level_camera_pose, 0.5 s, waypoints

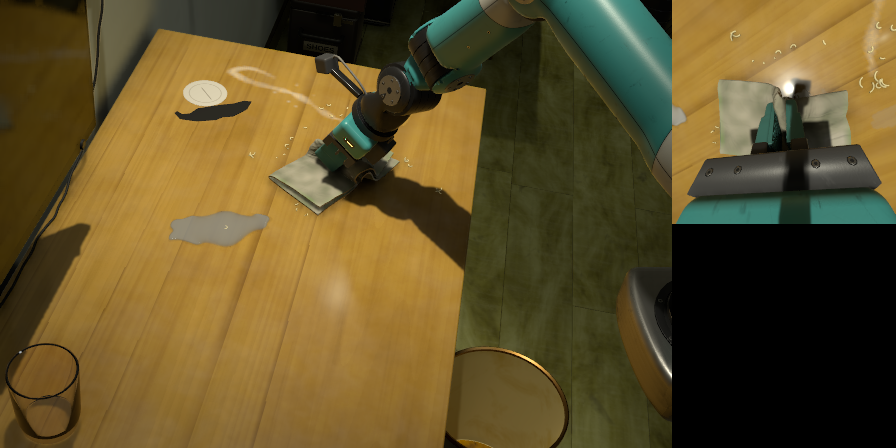R 84 907 1126, -45 85 27, 50 -1 87, 10. Camera 932, 7 68 73, 100 -10 0
R521727532455585527550499587010

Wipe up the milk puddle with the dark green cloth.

R509727517452585520539500592005
